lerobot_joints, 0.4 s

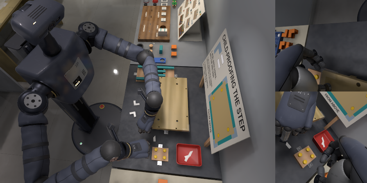R joints 58 55 -52 112 72 -70 9, 526 -194 202, 0 0 -100, 76 65 0, 0, tips 17 36 106, 18 58 108, 6 44 74, -10 40 66, -22 39 59. L joints 68 10 -68 81 80 -87 -56, 507 -47 142, 23 19 -96, 47 84 28, 36, tips 15 -22 125, 23 -72 125, 6 -73 125, -10 -41 65, -21 -39 59. Torso joints 661. Base. Camera 646 -363 1035, -26 47 -85, 92 38 -7
{"right_j1.pos": 57.8, "right_j2.pos": 55.3, "right_j3.pos": -51.9, "right_j4.pos": 112.4, "right_j5.pos": 71.8, "right_j6.pos": -69.6, "right_j7.pos": 8.6, "right_grip.pos": 0, "right_thumb_x.pos": 17.4, "right_thumb_y.pos": 36.1, "right_thumb_z.pos": 106.0, "right_index_x.pos": 18.5, "right_index_y.pos": 58.3, "right_index_z.pos": 108.0, "right_middle_x.pos": 6.1, "right_middle_y.pos": 43.7, "right_middle_z.pos": 74.2, "right_ring_x.pos": -9.9, "right_ring_y.pos": 40.2, "right_ring_z.pos": 65.9, "right_little_x.pos": -21.5, "right_little_y.pos": 39.4, "right_little_z.pos": 59.3, "left_j1.pos": 68.3, "left_j2.pos": 9.7, "left_j3.pos": -68.3, "left_j4.pos": 81.2, "left_j5.pos": 79.6, "left_j6.pos": -86.8, "left_j7.pos": -56.4, "left_grip.pos": 37, "left_thumb_x.pos": 14.6, "left_thumb_y.pos": -21.7, "left_thumb_z.pos": 124.9, "left_index_x.pos": 22.9, "left_index_y.pos": -72.0, "left_index_z.pos": 125.5, "left_middle_x.pos": 6.3, "left_middle_y.pos": -72.7, "left_middle_z.pos": 125.2, "left_ring_x.pos": -10.1, "left_ring_y.pos": -40.7, "left_ring_z.pos": 65.4, "left_little_x.pos": -21.5, "left_little_y.pos": -39.1, "left_little_z.pos": 59.5, "t1.pos": 660.9, "forward.pos": 0.0, "left.pos": 0.0, "turn_left.pos": 0.0}

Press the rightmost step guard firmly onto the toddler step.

{"right_j1.pos": 57.8, "right_j2.pos": 55.3, "right_j3.pos": -51.9, "right_j4.pos": 112.4, "right_j5.pos": 71.8, "right_j6.pos": -69.6, "right_j7.pos": 8.6, "right_grip.pos": 0, "right_thumb_x.pos": 17.3, "right_thumb_y.pos": 36.2, "right_thumb_z.pos": 105.9, "right_index_x.pos": 18.0, "right_index_y.pos": 58.4, "right_index_z.pos": 107.8, "right_middle_x.pos": 6.0, "right_middle_y.pos": 44.0, "right_middle_z.pos": 73.9, "right_ring_x.pos": -9.9, "right_ring_y.pos": 40.2, "right_ring_z.pos": 66.1, "right_little_x.pos": -20.8, "right_little_y.pos": 38.9, "right_little_z.pos": 59.4, "left_j1.pos": 67.0, "left_j2.pos": 6.6, "left_j3.pos": -63.6, "left_j4.pos": 74.3, "left_j5.pos": 87.3, "left_j6.pos": -87.6, "left_j7.pos": -57.9, "left_grip.pos": 21, "left_thumb_x.pos": 15.8, "left_thumb_y.pos": -35.5, "left_thumb_z.pos": 122.6, "left_index_x.pos": 23.5, "left_index_y.pos": -65.1, "left_index_z.pos": 124.3, "left_middle_x.pos": 6.3, "left_middle_y.pos": -65.7, "left_middle_z.pos": 124.1, "left_ring_x.pos": -10.1, "left_ring_y.pos": -40.7, "left_ring_z.pos": 65.5, "left_little_x.pos": -20.6, "left_little_y.pos": -38.9, "left_little_z.pos": 58.5, "t1.pos": 660.8, "forward.pos": -0.2, "left.pos": 0.0, "turn_left.pos": 0.0}
